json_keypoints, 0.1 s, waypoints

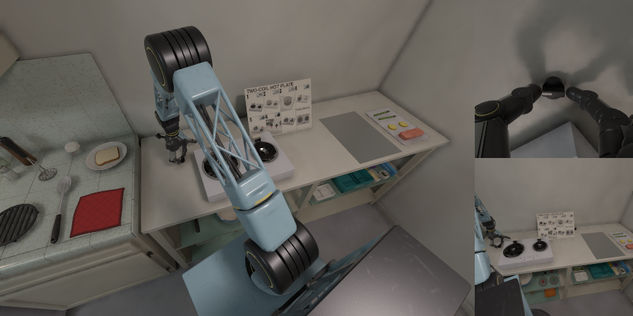R 756 35 30, 1 0 -100, 63 -78 0, 36, tips 0 -31 176, 30 125 157, 0 29 178, -30 125 157. Camera 5 161 841, 54 -36 -76, -55 -83 0
{"arm": {"points": [754.7, 34.9, 149.8, 737.9, 57.0, 29.7, 773.3, 13.1, 29.9], "thumb": [0.0, -30.8, 175.9], "index": [30.3, 124.8, 156.7], "middle": [0.0, 28.8, 177.9], "ring": [-30.3, 124.8, 156.8]}}

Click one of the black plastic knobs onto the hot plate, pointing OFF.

{"arm": {"points": [754.9, 35.5, 150.2, 744.1, 49.1, 30.0, 767.3, 21.1, 30.3], "thumb": [0.0, -20.3, 173.6], "index": [30.3, 121.3, 159.7], "middle": [0.0, 14.0, 174.2], "ring": [-30.3, 121.3, 159.8]}}
